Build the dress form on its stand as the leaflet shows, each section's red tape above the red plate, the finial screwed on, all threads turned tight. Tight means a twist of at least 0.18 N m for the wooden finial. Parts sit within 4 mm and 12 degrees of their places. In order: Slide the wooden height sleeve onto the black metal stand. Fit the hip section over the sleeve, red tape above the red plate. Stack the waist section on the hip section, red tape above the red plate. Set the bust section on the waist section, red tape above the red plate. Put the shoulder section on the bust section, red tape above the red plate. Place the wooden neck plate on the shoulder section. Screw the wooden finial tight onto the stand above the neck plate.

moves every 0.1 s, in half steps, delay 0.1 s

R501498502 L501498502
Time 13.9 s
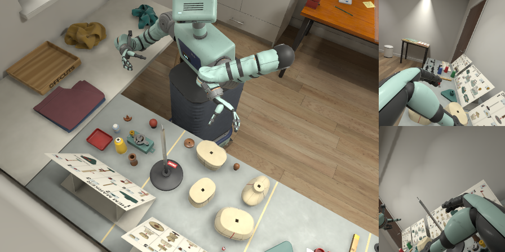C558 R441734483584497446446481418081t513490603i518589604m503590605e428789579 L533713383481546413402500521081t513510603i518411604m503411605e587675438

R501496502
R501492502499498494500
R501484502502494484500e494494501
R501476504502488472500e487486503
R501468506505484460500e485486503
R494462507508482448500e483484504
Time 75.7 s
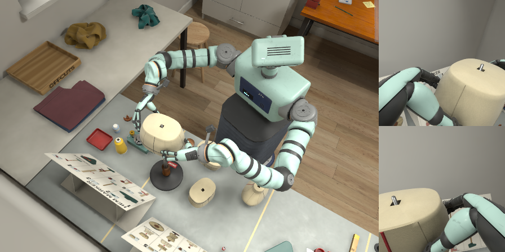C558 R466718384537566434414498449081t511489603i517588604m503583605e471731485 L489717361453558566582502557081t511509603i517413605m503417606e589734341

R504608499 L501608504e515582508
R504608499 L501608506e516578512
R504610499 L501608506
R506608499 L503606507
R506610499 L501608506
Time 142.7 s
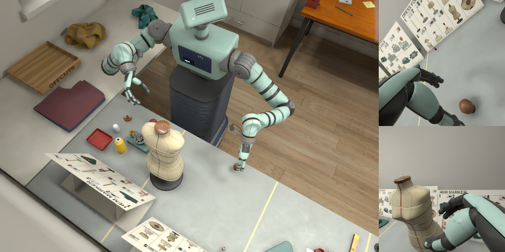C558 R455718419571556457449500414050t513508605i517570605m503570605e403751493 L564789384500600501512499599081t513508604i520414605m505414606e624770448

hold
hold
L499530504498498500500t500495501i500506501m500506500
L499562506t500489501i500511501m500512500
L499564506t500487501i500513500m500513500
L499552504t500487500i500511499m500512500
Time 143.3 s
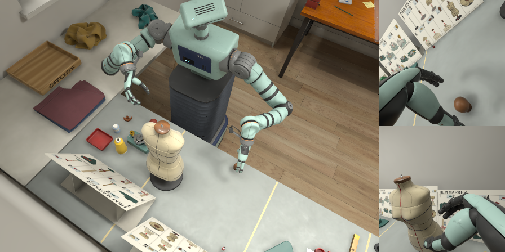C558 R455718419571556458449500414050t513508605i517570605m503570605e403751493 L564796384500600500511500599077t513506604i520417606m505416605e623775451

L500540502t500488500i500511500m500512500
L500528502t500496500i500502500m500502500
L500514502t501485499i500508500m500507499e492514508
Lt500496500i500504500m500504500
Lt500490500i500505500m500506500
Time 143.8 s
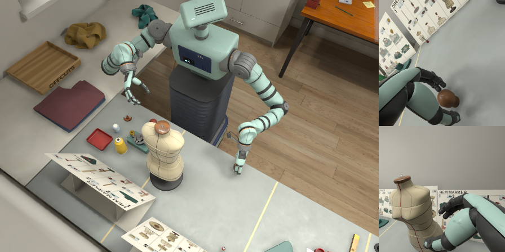C558 R455718419571556457449500414050t513508605i517570605m503570605e404751493 L564807384500600500511500599049t513491604i520430605m505429605e621780456

Lt501480496i499512499m500512498
Lt500499500i500502500m500502500
Lt500499500i500505500m500504500
Lt500502501i500501500m500499501
Lt500493499i500504500m500503500
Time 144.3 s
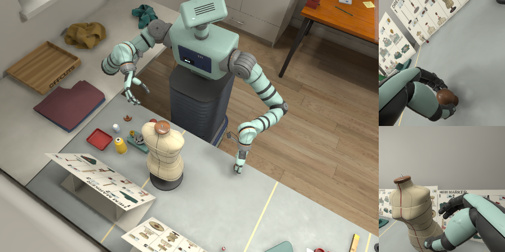C558 R455718419571556458449500414050t513508605i517570605m503570605e404751493 L564807384500600500511500599030t513480604i520438605m505438605e621781456

Lt501486497i499507499m500506499
Lt501485496i499508498m500507498
Lt501486496i499509498m500508498
Li499509498
hold
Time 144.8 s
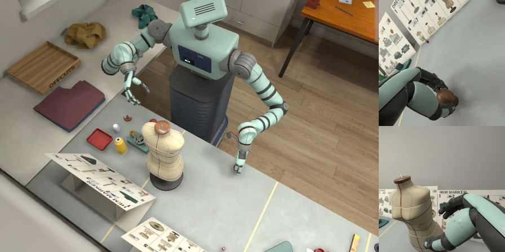C558 R455718419571556457449500414050t513508605i517570605m503570605e404751493 L564807384500600500511500599024t513477604i520441605m506440605e621781456

Lt501486496
hold
L499494504
L500484502
L500466502
R505502505 L499436504500502500500
R513512507 L494410507500504500500
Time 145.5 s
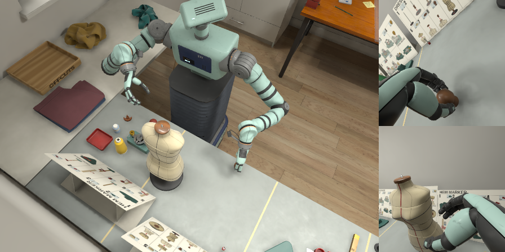C558 R455718419571556457449500414050t513508605i517570605m503570605e404751493 L564802384500600500512500599024t513477604i520441605m506441605e621779455

R532534514 L485404513500508500500
R551556520e518548500 L475410521500512500500
R562568523e527558500 L467420525500516500500
R566572524e530560503 L467430525500516500500
R568574526 L467432525502516500500
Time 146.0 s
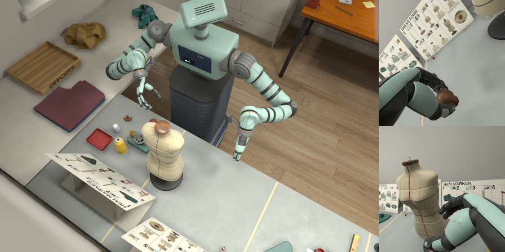C558 R467732422571556457448500414050t513508605i517571605m503570605e407760493 L558779389500600499522501598024t513477604i520441605m506441605e624765444

R568574526 L465434527502518500500
R568574526 L467434527500518502500e493450468
R568574524 L467436527500518502500e492452472
R568574524 L465436527502518500500e489444469
R568574526500500500500 L465436527502516500500e488440471
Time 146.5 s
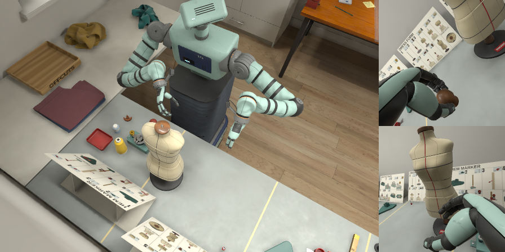C558 R486754429571556457448500414050t513508605i517571605m503570605e418777496 L549762395500600499538501593024t513477604i520441605m506441605e624750435

R566574526 L465436527500516502500e485444474
R562568523 L467440525500516502500
R538540515 L482462516
R511510507 L494486507502504500500
R501500502
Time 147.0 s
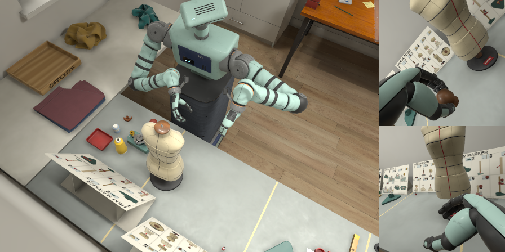C558 R501770434571556457448500414050t513508605i517571605m503570605e430790501 L542749401500600499548501588024t513477604i520441605m506441605e621735430

hold
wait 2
L499496504
L497496503
hold
L499496504
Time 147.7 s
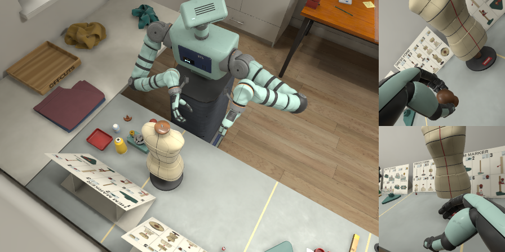C558 R501770434571556457448500414050t513508605i517571605m503570605e430791501 L541749401500600500549500587024t513477604i520441605m506441605e621734430

hold
hold
R499494504 L501494504e503494503
R499486504e518502512 L501484504498500501500e511464513
R499474504e534500522 L501474504e515436522
R501464504498500500500e533486526 L501464506e515420524
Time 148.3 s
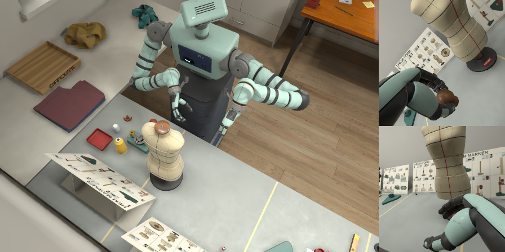C558 R501768433571556457448500414050t513508605i517571605m503570605e432791502 L541747401500600499549501587024t513477604i520441605m506441605e622730431

R501458504e531476528 L501456506e511412525
R499452504e534468522 L501448504e509408525
R500448502e533466518 L500446502e505414522
R500450502e525462514 L500450500e501436513
R500456502e519462515 L500456500e501456504
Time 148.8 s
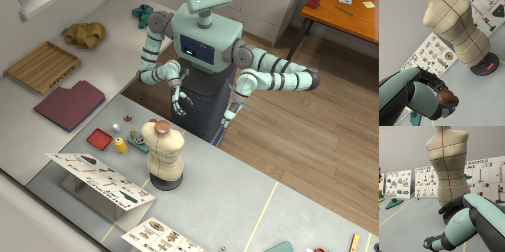C558 R501755434571555457449499414050t513508605i517571605m503570605e441784508 L542734401500600499549501587024t513477604i520441605m506441605e625705438

R498462501e512462517 L500462502e500468500
R499460504e513460515 L499460504e498470500
R499458504e515460514 L499456504e498468500
R500460502e513460513 L499458504e498468500
R500458502e512460511 L497458503e498466500
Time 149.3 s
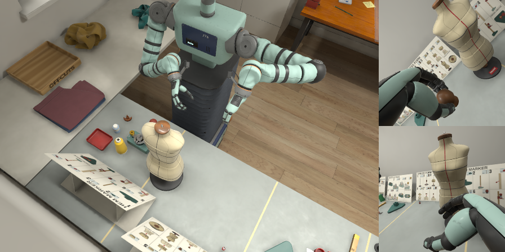C558 R501744434571556457448500414050t513508605i517571605m503570605e446773512 L542723401499600499549501587024t513477604i520441605m506441605e625694439

R497460503e512460511 L498460501e498466500
R497458503e514460509 L500458502e498466500
R500460502e514460509 L499460504e500466500
R500460502e512460509 L499460504e498464500
R499458504e512460509 L500458502e498464500
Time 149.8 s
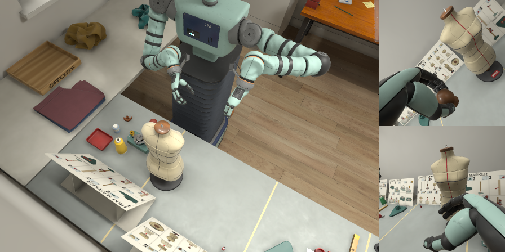C558 R501734434571556457448499414050t513508605i517571605m503570605e449762516 L542713401499600499549501587024t513477604i520441605m506441605e625684439

R499456504e515460508 L498454501e498460500
R500460502e515460508 L497458503e498460501
R498460501e515462508 L499460504e500460502
R497460503e515462508 L500460502e500462502
R499460504e517462508 L500460502e498460500
